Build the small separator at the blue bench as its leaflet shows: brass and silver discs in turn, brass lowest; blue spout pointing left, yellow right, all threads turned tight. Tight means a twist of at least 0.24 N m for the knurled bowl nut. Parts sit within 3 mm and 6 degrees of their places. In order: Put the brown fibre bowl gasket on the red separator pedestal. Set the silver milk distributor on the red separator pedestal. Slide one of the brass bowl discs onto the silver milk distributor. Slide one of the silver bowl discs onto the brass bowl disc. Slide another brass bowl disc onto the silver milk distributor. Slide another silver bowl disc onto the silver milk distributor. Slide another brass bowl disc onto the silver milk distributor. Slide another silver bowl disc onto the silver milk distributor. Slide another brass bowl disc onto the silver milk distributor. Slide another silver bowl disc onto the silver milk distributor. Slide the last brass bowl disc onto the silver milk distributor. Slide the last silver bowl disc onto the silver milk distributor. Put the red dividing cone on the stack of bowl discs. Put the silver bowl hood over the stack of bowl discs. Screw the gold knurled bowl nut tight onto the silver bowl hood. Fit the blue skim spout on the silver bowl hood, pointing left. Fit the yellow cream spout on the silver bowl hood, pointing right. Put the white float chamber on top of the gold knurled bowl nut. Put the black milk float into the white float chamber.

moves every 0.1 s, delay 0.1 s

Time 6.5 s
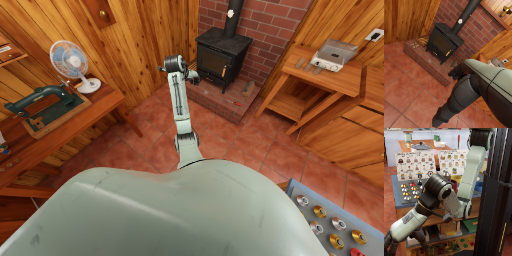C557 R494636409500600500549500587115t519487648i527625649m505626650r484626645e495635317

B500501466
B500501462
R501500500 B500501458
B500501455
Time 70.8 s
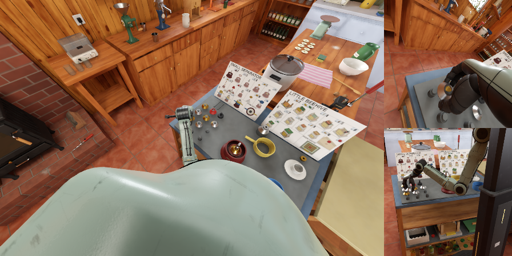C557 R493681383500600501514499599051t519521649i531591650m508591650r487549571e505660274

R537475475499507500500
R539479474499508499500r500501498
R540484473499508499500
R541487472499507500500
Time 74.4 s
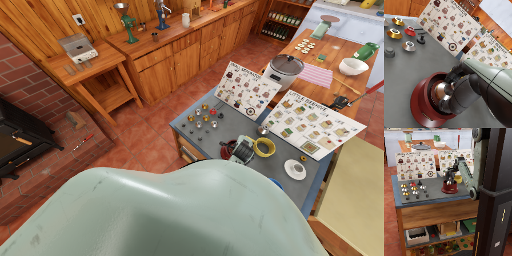C557 R571686331500600500560500580051t519521649i531591650m508591650r487551567e506664244

hold
Rt500499500i500501500m500501500
Rt500499500i500501500m500501500
Rt500497500i500503500m500503500
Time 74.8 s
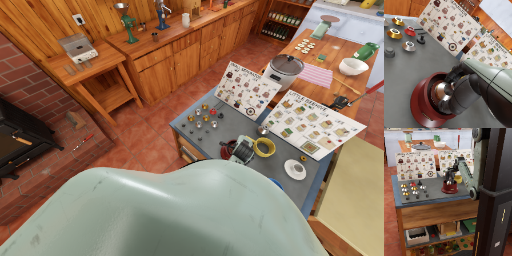C557 R571686331500600500560500580055t519519649i531593650m508593650r487551567e506664244

Rt500493500i500507500m500507500r500499504
Rt500494500r500497507
Rr500497508
Rr500498507
Rr500500506
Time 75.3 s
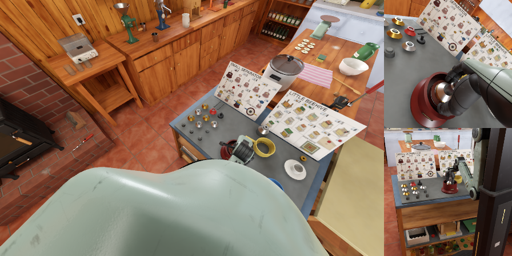C557 R571686331500600500560500580067t519513649i531599650m508599650r487548574e506664244

hold
hold
R500497500r500500501
R500487500
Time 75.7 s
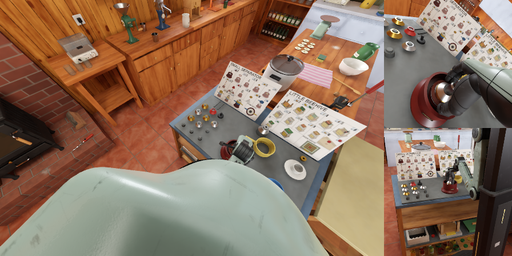C557 R571686331500600500560500580068t519512649i531599650m508599650r487548579e506664244

R499475501
R494463506500498500500
R488456512499497501500
R479462522499495501500
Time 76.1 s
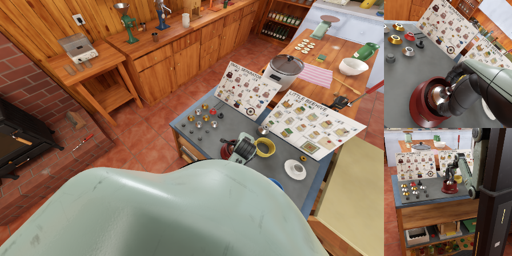C557 R569673333501600500558500581068t519512649i531599650m508599650r487548580e512664251

R470472531500493500500
R465481536500492500500
R462488538500491501500
R461494539500491501500
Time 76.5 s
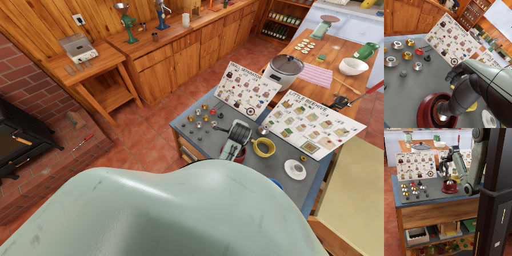C557 R558662344501600500551500586068t519512649i531599650m508599650r487548580e515663260

R462498540500491501500
R462500540501491501500
R462501539501491501500
R461503539501491501500
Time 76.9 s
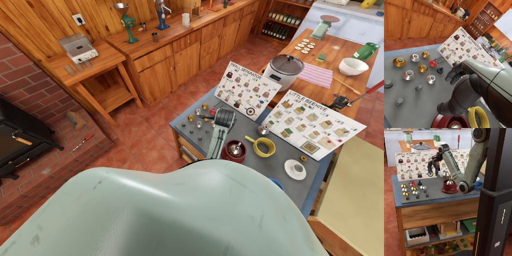C557 R540661361501600499539500592068t519512649i531600650m508599650r487548580e515661271

R461505539501491501500
R462508539501491501500
R463511539501491501500
R464515538501492500500
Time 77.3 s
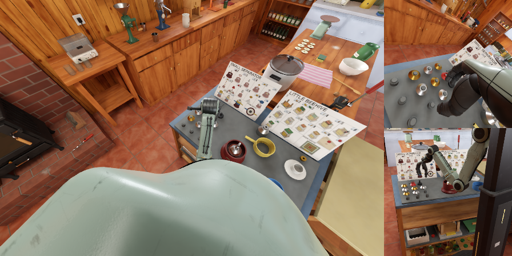C557 R521664381500600499524501597068t519512649i531600650m508599650r487548580e512657284

R465519536501492500500
R467526534501492501500
R470532531502493501500
R476540524502494501500
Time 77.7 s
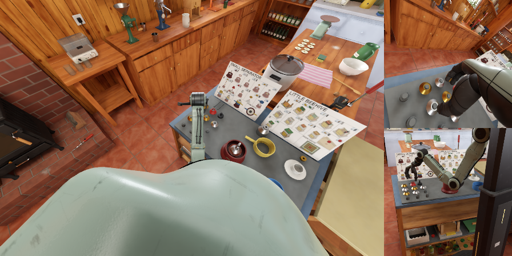C557 R506673396501600499512501599068t519512649i531600650m508599650r487548580e508654290

R483544518502496501500
R491540510
R497532503501499500500
R500519500
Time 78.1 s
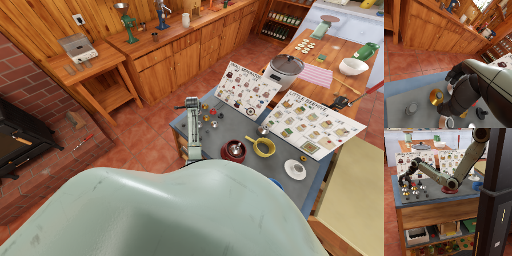C557 R499690403500600499507501600068t519512649i531600650m508599650r487548580e506655289

hold
hold
hold
R502511500
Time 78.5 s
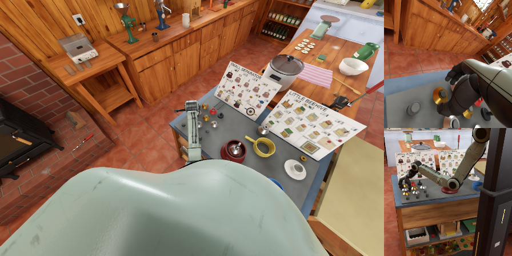C557 R499693403500600500507500600068t519512649i531600650m508599650r487548580e506655289

R503521500t501504500i500498500m500498500r500500499
R503524500t500501500m500499500r500500501
R501521500t500502500i500499500r499500500
R500513500t500505500i500497500m500497500r500500499
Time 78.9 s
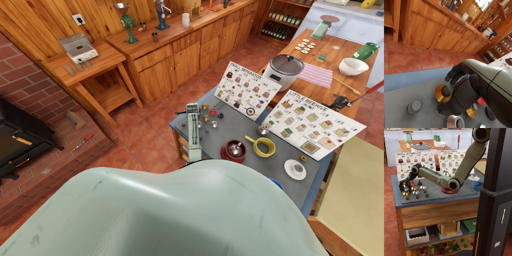C557 R500702403500600500507500600065t519514649i531598650m508598650r487548580e507655288

Rt500501500i500499500m500499500r500500499
Rt500505500i500497500m500497500r500500499
Rt500498500i500501500m500501500r500500501
Rt500501500i500498500m500498500
Rt500503500i500495500m500495500
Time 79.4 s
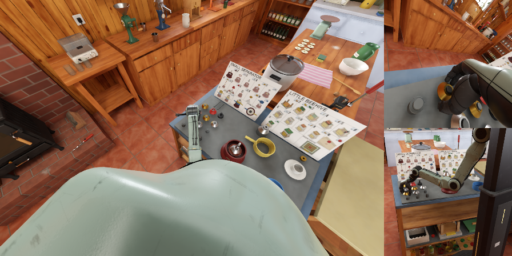C557 R500704403500600500507500600060t519517649i531596650m508597650r486548579e507656287

Ri500495500m500495500
Rt500504500i500495500m500495500
Rt500499500i500495500m500495500
Rt500502500i500499500m500499500
Rt500507499i500498499m500498499r500500498
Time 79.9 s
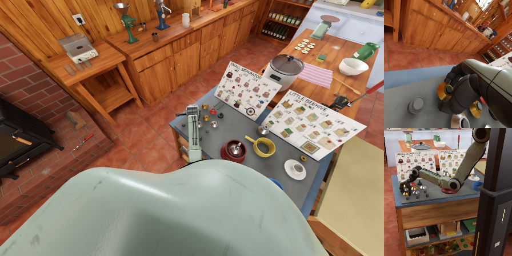C557 R500704403500600500507500600053t519518649i531590650m508590650r486548580e507656287

Rt501511498i499498499r500500496
R500498500t501510499m500497499
R500487500t501509499i499495500m500495499r500500496
R501474499r500500497
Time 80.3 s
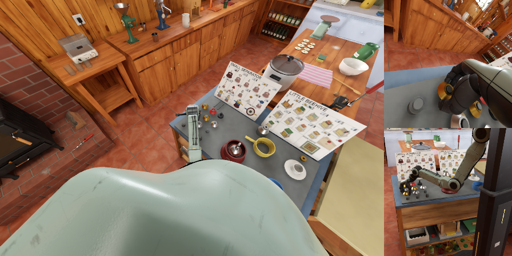C557 R500702403500600500507500600051t520521649i531592650m508592650r486548576e507655287

R505462494500501500500r500500497
R511455488500503500500r500501497
R519455481500505500500
R525460475499506500500r500501497
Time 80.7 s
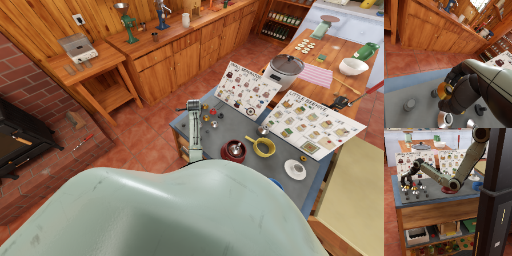C557 R505683398500600501511499599051t520521649i531591650m508591650r486549572e508656286

R530467469499507500500
R533473466499507500500r500501497
R536479464499508500500
R537483462498509500500
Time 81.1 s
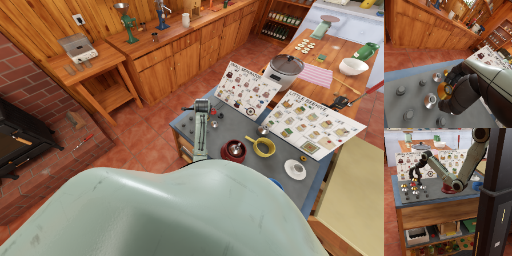C557 R519671384500600502522498598051t520521649i531591650m508591650r486550569e511659279

R537486462498509500500t500509499r500502499
R538488462499509500500
R538491461499509500500
R539493460499509500500
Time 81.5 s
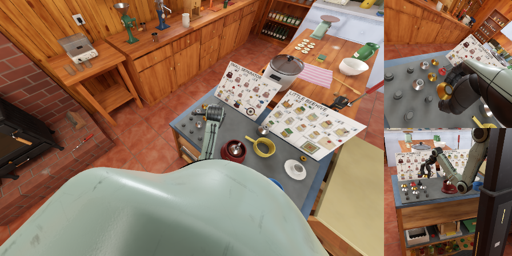C557 R535665367499600501535499594051t519521649i531591650m508591650r486552568e514661270

R539494460499509499500
R539496460499509499500
R539497461499509500500
R538498461498509500500
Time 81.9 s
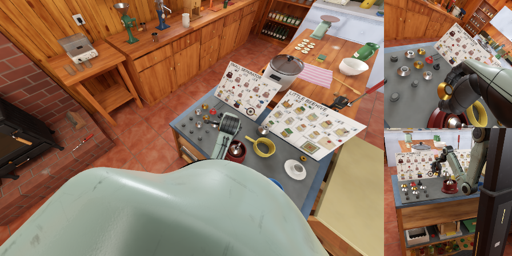C557 R553663350499600502547499588051t519521649i531591650m508591650r486552568e515662262

R537499461498509499500
R535499464499508499500
R529500470499507500500
R523501477499506500500
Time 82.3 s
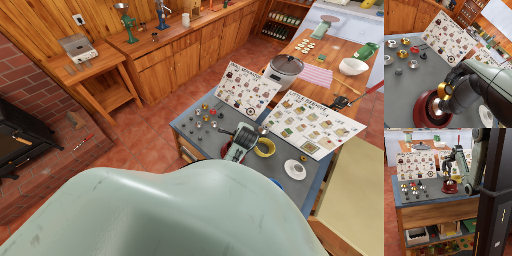C557 R567662334499600501557500582051t519521649i531591650m508591650r486552568e516663256

R513501488499503499500
R504500496
hold
hold
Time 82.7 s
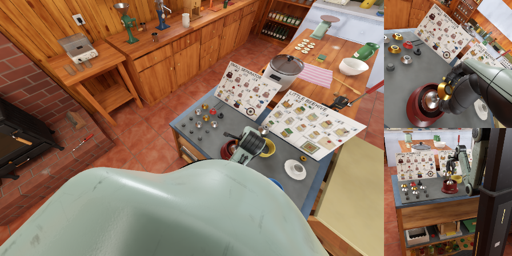C557 R571662331500600500560500580051t519521649i531591650m508591650r486552568e516663255

R500510500
R501521499
R500530499
R500534500501500500500
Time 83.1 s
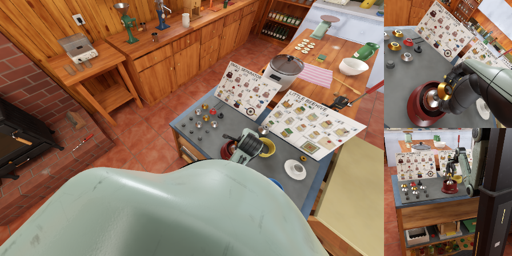C557 R571668331500600500560500580051t519521649i531591650m508591650r486552568e513663253

R500532500
R500527500
R500522500
R500518500
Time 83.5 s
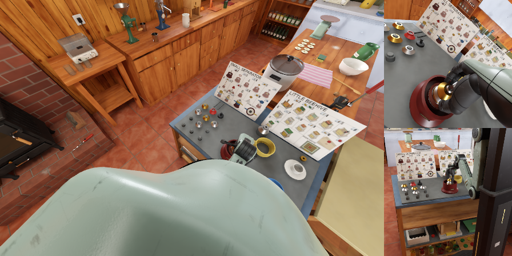C557 R571683331500600500559500580051t519521649i531591650m508591650r486552568e507664245

R500510500
hold
hold
Rt501506499i500496499m500497499
Rt500502500i500499500m500499500
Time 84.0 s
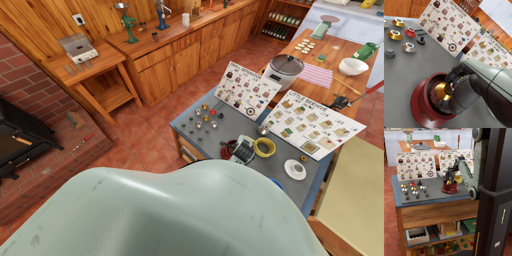C557 R571685331500600501560500580051t519521649i531591650m508591650r486552568e506664244

Rt500499500i500501500m500501500
hold
Ri500501500m500501500
Rt500499500i500501500m500501500
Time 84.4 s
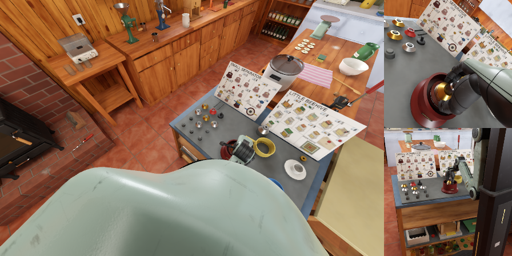C557 R571685331500600501560500580054t519519649i531592650m508592650r486552568e506664244

Rt500497500i500504500m500503500
Rt500493500i500507500m500507500r500498503
Ri500507500m500507500r500497507
Rr500497508
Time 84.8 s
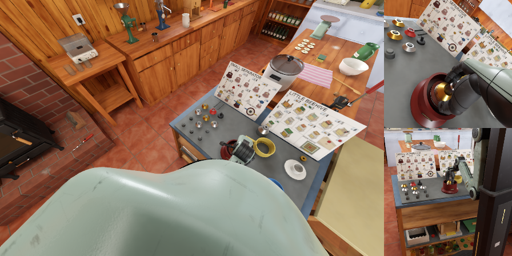C557 R571685331500600501560500580063t519515649i531597650m508597650r486551569e506664244

Rr500498508
Rr500499505
Rr500500503
Rr500500502
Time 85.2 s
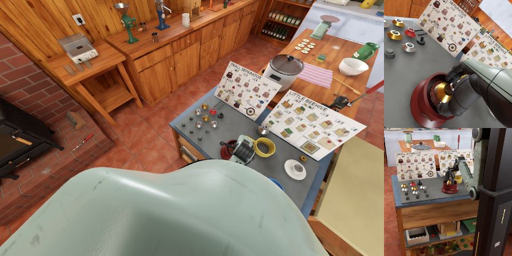C557 R571685331500600501560500580069t519512649i531600650m508600650r487548578e506664244

R500498500
R499488500
R499476500
R497464503500499500500
